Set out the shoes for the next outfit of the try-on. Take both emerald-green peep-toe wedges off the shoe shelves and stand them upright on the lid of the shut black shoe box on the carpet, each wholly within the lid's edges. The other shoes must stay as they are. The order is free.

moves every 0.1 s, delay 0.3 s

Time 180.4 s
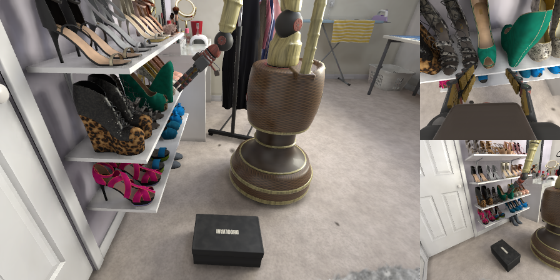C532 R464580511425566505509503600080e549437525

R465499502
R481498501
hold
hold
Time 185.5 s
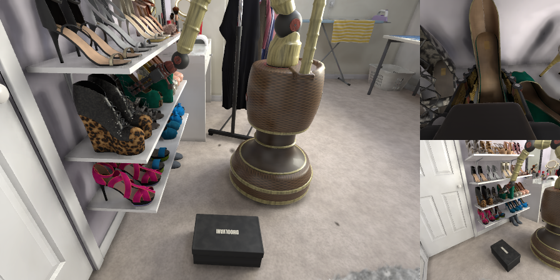C532 R407588521414550508510500600055e518463529

R515494499
R531491498
R546489497
R551491497
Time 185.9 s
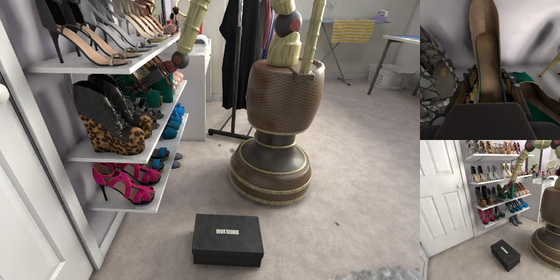C532 R408588521414550508510500600055e519462529

R555494497
R558497497
R560497496
R560497496
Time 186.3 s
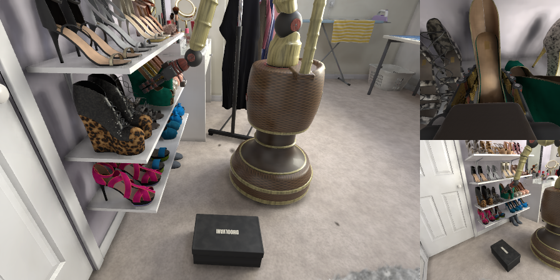C532 R428585519414550508509500600055e528455527

R560497497
R560497497
R560497496
R559498495
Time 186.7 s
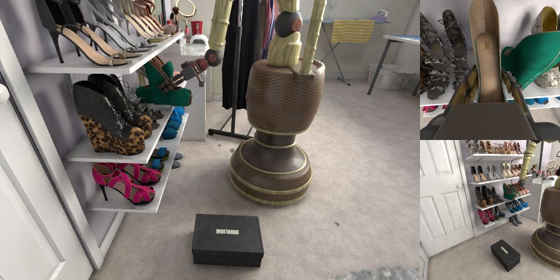C532 R451585517414550508510501600055e538450523

R557503490500500499500
R553510482499500498500
R543519472
R534526463499500498500
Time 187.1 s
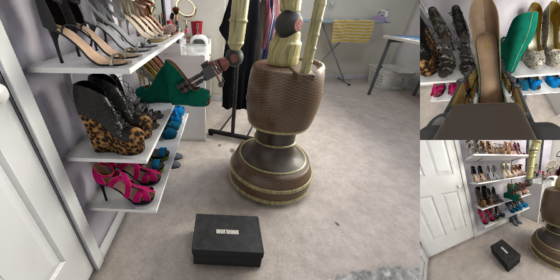C532 R474585514414550508510501600055e548447518

R524531458
R519532455
R515533456
R513533455
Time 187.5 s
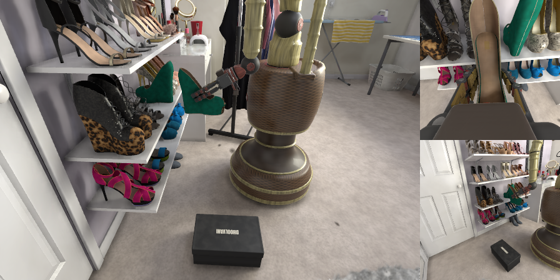C532 R488595500415552508510502599055e553455501

R511534455
R510534455499498500500
R509534455
R509534456
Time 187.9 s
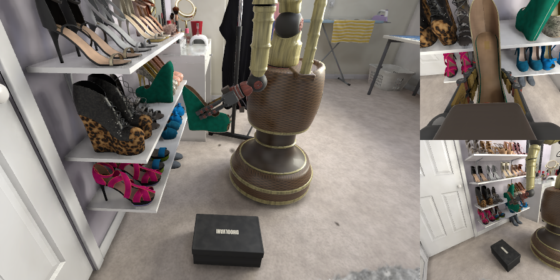C532 R493610482415552508510502599055e557469484

R508534455
R508535456500498499500
R508535455
R508535456
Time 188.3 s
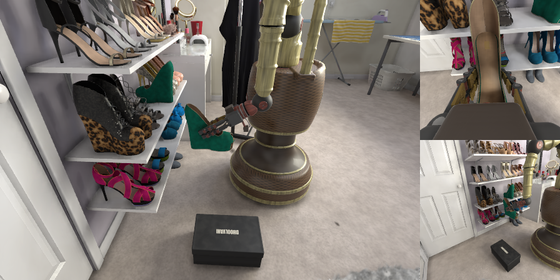C532 R496624464415552507510502600055e562485471

R508535456499498499500
R508536457
R508537458499497500500
R507538458
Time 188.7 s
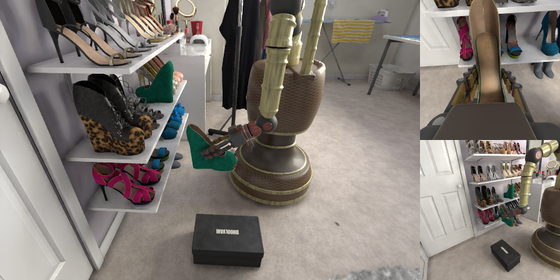C532 R498639446415552506508502600055e566501461

R507539459499497499500
R507539460
R507540462499497499500
R507542463
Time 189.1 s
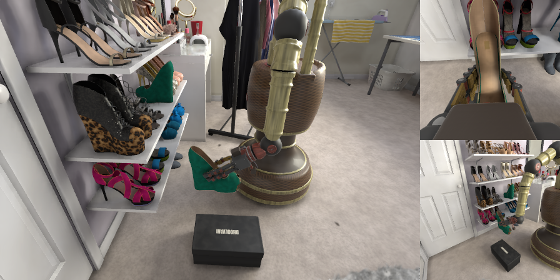C532 R501656429414552504506502600055e570520455

R506546467499497500500
R506547471499497500500
R505548480500497499500
R503545487499497499500
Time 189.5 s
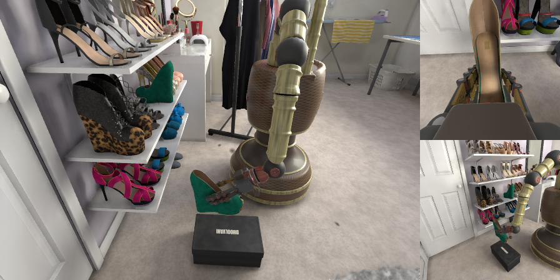C532 R503674414414552503504502600055e574542452

R501538494
R500529498
R500515499
hold
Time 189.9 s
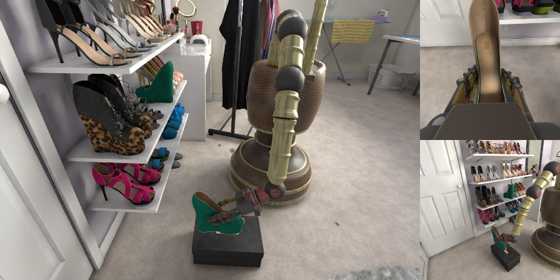C532 R504693407415552501502502600055e576565456

R500496500
hold
hold
hold
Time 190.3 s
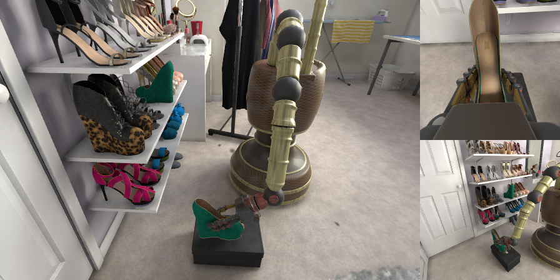C532 R504697407415552499501503600055e576570458

hold
R500496500
R500496499
hold
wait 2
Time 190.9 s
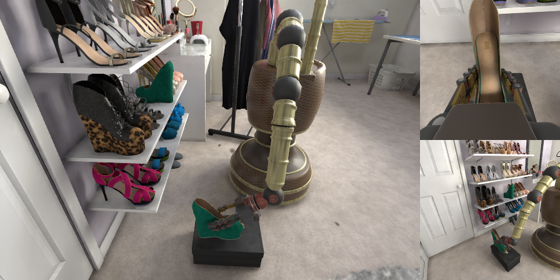C532 R504697407415552499501503600055e576570458

R501506501500500501500
R502514500
R503518501500500502500
R502514500
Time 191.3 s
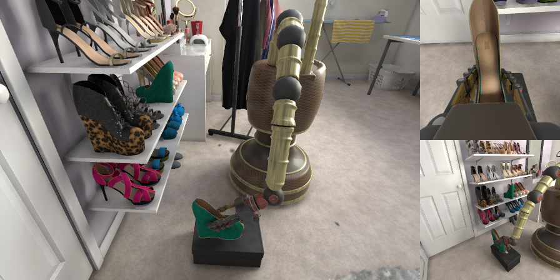C532 R504698406415552500501503600055e576572458

R502511500
R501509500
R501504500
hold
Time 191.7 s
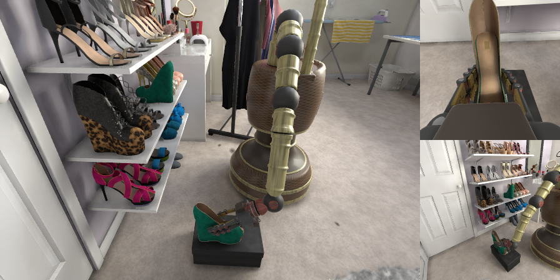C532 R505705407414550500502502600055e578584464

hold
R501504502500500499520
hold
hold
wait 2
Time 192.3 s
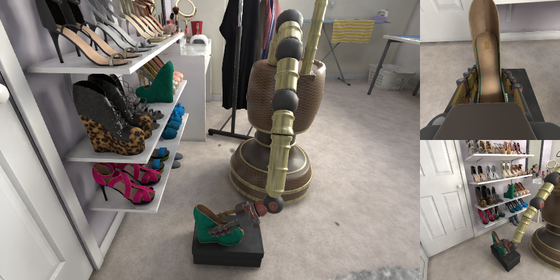C532 R505705406413550500502503600055e579586465

R500497501
hold
hold
R501495501
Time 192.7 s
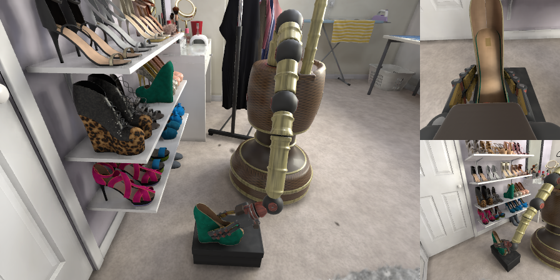C532 R505707406414551500502503600076e579587465

R501484501
R500470500
R499455500
R499447501
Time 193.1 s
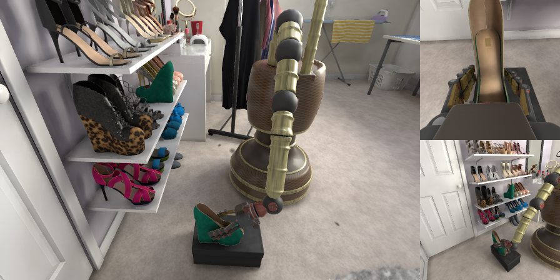C532 R505707406414551500502503600076e578584464

R500440501
R499437501500501501503
R499436504501501500500
R498437507501501499500
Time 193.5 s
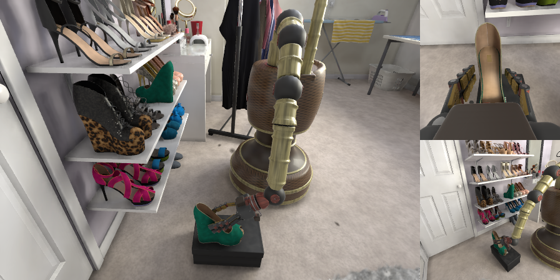C532 R505690406414551499501503600076e576559454

R496439516501502497500
R493443525502502495500
R490449535502502494500
R489454541502502494500
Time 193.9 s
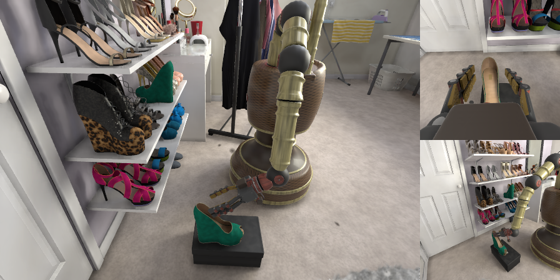C532 R504666408415552498500503600079e574531450

R489459547502503494500
R488460549502503494500
R488463551502502494500
R488465552502502495500
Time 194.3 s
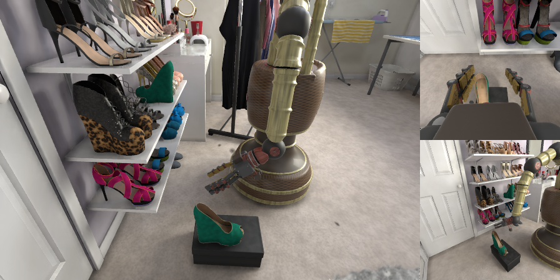C532 R501647422420559500502502600079e567505456

R488467553501502495500
R488468554501502495500
R488469554501502495500
R489469554502502495500
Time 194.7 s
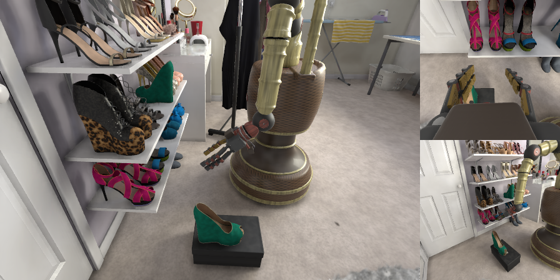C532 R497634441425566503503500600079e560485466

R489470554502502495500
R489470554501502495500
R490472554501502495500
R490471554501502495500
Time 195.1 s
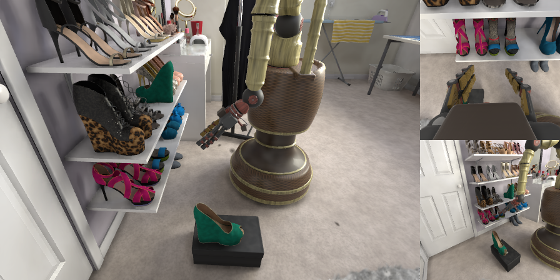C532 R492622463430571504505498600079e553469481

R489472554501502496500
R489472554500502496500
R489473553500502496500
R488472553500501496500
